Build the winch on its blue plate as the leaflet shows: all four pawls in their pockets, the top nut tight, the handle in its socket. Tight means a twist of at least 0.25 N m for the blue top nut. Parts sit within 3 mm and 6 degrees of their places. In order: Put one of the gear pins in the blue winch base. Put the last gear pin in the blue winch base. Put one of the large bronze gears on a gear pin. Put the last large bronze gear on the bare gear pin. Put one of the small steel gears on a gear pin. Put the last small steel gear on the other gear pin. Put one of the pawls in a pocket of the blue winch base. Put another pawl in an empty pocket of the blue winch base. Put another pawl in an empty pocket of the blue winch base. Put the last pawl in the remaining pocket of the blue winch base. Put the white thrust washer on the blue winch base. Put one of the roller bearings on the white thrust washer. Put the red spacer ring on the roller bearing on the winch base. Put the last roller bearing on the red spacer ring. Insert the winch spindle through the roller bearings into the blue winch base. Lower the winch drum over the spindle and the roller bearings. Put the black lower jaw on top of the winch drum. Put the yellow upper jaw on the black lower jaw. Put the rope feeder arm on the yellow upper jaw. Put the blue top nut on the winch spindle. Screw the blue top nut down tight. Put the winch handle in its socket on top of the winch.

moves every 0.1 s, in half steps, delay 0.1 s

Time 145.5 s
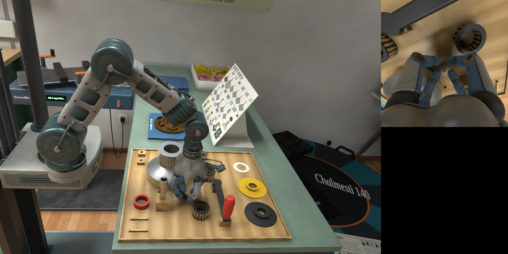C530 R512668430500600500416500446030t500476658i524500657m500525657r475500658e455558423

R500498500500462500500
R502500499500462500500
R502500499500462500500
R502500499500462500500
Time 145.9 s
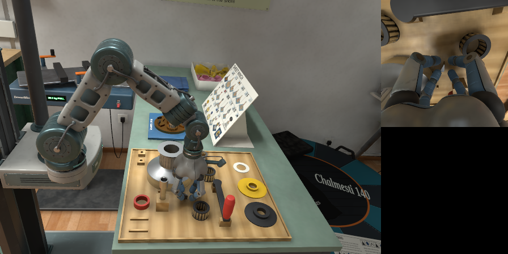C530 R512668430500600500431500427030t500476658i524500657m500525657r475500658e455558423

R502498499500464500500
R502498499500466500500
R502500499500470500500
R500500500500476500500
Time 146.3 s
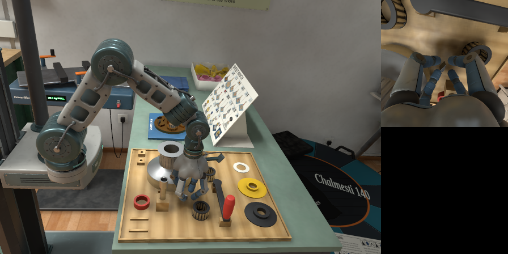C530 R512667430500600500452500412030t500476658i524500657m500525657r475500658e455559423

R500500500500482500500
hold
hold
hold
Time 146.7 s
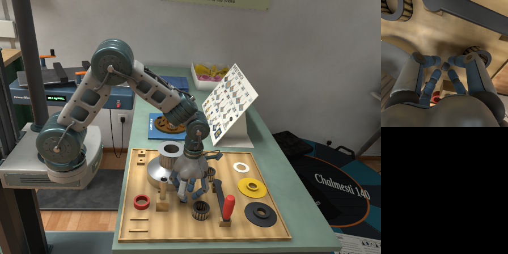C530 R512668430500600500462500408030t500476658i524500657m500525657r475500658e455559423

R497500499500492500500t500498500i502500500m500501500r499500500
R496500495500484500500
R493502494500476500500e488506492
R490502493500470500500r499500500e488504492
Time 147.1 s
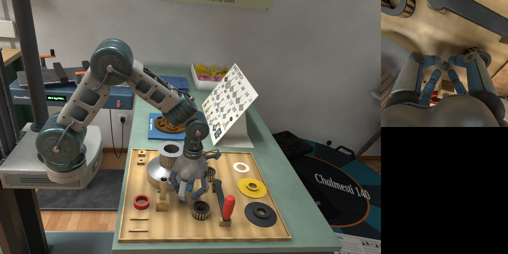C530 R512668429500600500469500405032t500474658i526500657m500525657r475500658e455559423

R490502493500468500500
R491504495500472500500
R494506496500480500500
R494508496500486500500
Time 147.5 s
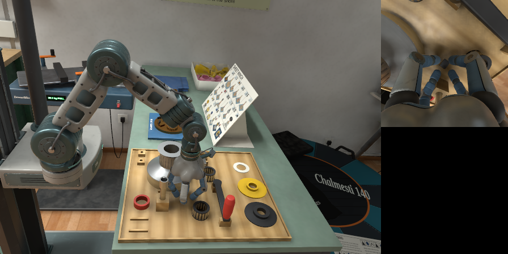C530 R510668428500600500489500401033t500474658i526500657m500526657r474500658e453559422

R497512497
R500516500
R500512500
hold
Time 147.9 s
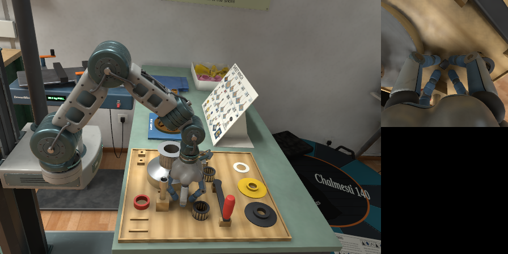C530 R509671428500600500494500400033t500474658i526500657m500526657r474500658e454560422

hold
Rt500505500i495500500m500496500r505500500
hold
Rt500506500m500496500r505500500
Rt500506500i495500500m500495500r506500500
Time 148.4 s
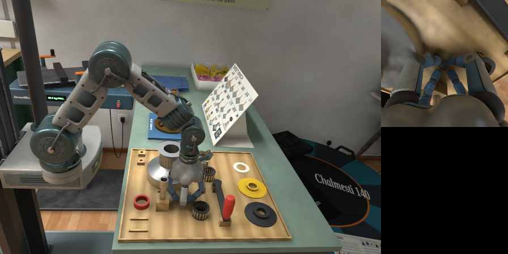C530 R509671428500600500493500400027t500477658i523500657m500523657r477500658e454560422

Rt500505500i495500500r505500500
Rt500506500i495500500m500496500r505500500
Rt500506500i495500500m500495500r506500500
Rt500504500i495500500r506500500
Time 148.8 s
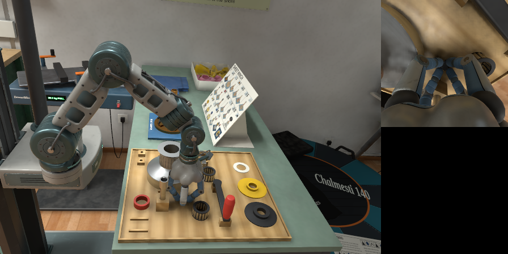C530 R509671428500600500493500400015t500484658i517500657m500519657r483500658e454560422

Rt500500499i495500500m500501500r501500499
Ri495500500m500500499r500500499
Rt500504498i498500499m500496498r505500498
Rr507500498
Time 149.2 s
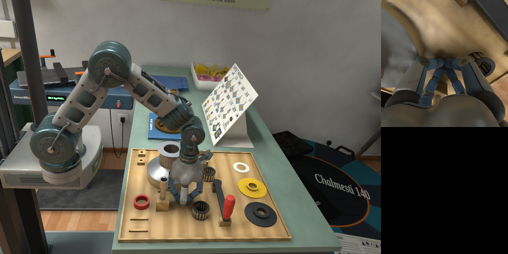C530 R509671428500600500493500400013t500485657i514500658m500518657r484500658e454560422

hold
Ri498500498r506500498
hold
Rt500503499
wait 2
R507502501500508500500
R515502504500516500500
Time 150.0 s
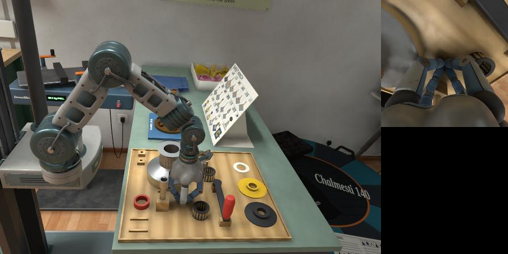C530 R509671428500600500493500400013t500486658i514500657m500518658r484500659e454560422

R523502507500526500500
R527502508500532500500
R530502509500536500500
R531502510499538498500
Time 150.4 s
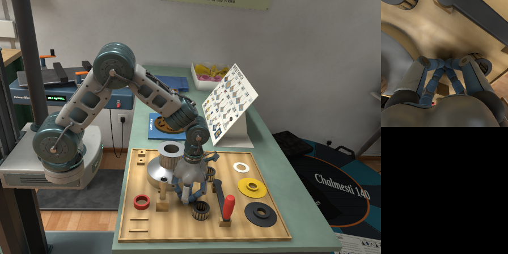C530 R513671429499600500477500403013t500486658i514500657m500518658r484500659e457561423

R531502510499538498500
R530502509502538499500
R528502509502534499500
R526502508500530500500
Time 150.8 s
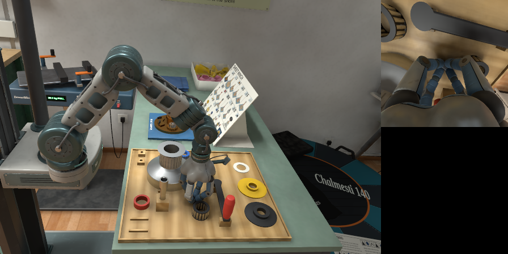C530 R520671431500600500449500414012t500486658i514500657m500518658r484500659e463563424

R520502506500524500500
R515502504499518498500t500502499m500497499r505500498
R507502501499510498500t500501500i499500500m500499500r502500500
Rt500499500i501500500m500501500r499500500
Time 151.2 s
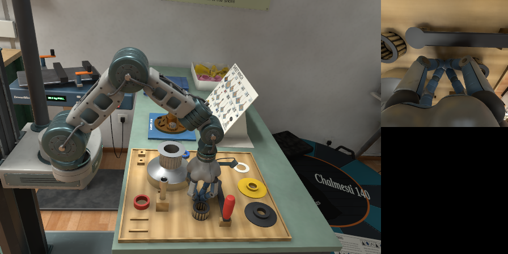C530 R523671432500600500437500423013t500486658i514500657m500518658r484500659e465564425

Rt500497500i504500500m500503500r496500500
Rt500494500i506500500m500505500r494500500
Rt500487499i510500500m500512499r488500499
Rt500490499m500508499r487500498
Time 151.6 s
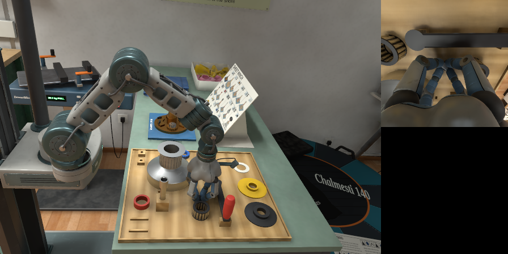C530 R523671432500600500436500423020t500482658i518500657m500521658r482500658e465564425

Rt500494500m500503500r488500499
Rt500499500m500498500r495500499
Rt500501500r502500500
R502496499i499500500r501500500
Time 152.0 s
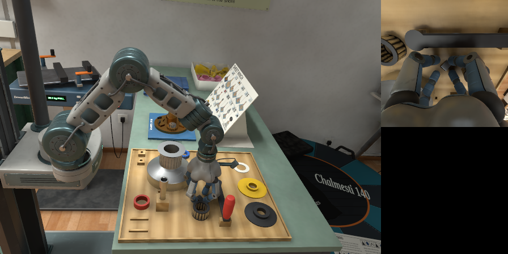C530 R523671432500600500436500423034t500474657i525500657m500526657r470500657e465564425

R500478500t500502499i498500499m500499499
R500458500m500499499r500500499
R500452500t500500501i501500500m500500501r503500500
R500458500t500499501i502500501m500501501
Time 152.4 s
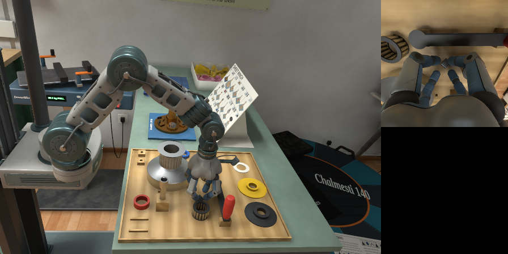C530 R523667432500600500436500423030t500475657i524500657m500525657r471500657e463562425

R501476502
Rr501500501
hold
hold
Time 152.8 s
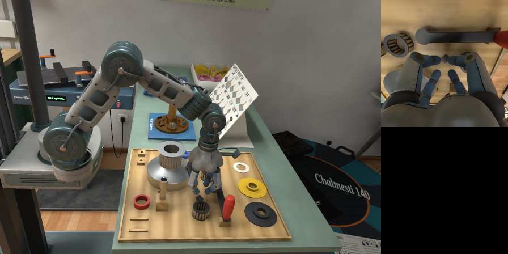C530 R523661432500600500436500423032t500474658i525500657m500526658r474500657e461560425

hold
R502484505500490500500
R506470513500480500500
R509458520500470500500
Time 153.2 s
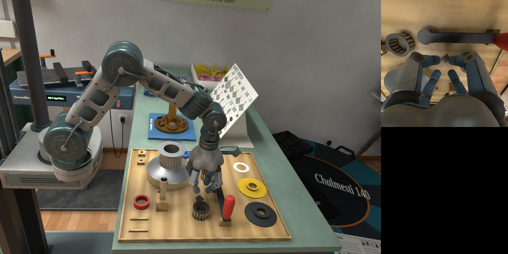C530 R524658433500600500441500419032t500474658i525500658m500526658r474500658e460559426

R509454525500464500500e492498506
R511452526500462500500
R509454525500462500500
R509458520501460502500
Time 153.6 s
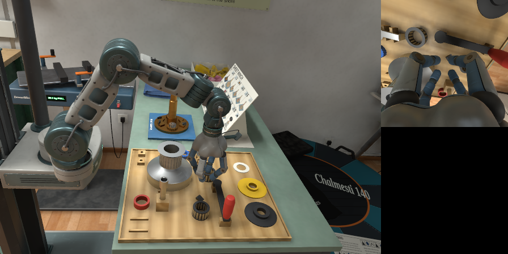C530 R526650438501600500461500408032t500474658i525500658m500526658r474500658e459559427

R505462511501460502500
R499466498500460500500
R495470489500460500500
R490476478500460500500
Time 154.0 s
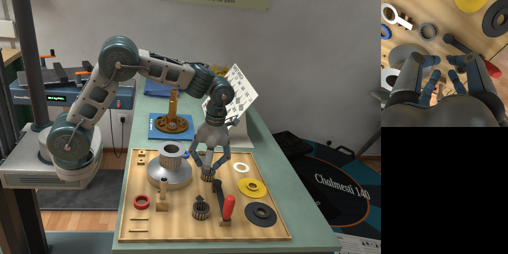C530 R526642439500600500490500401032t500474658i525500658m500526658r474500658e458558428

R488482468500462500500
R485490461500462500500
R485496461498460501500
R488506468498460501500
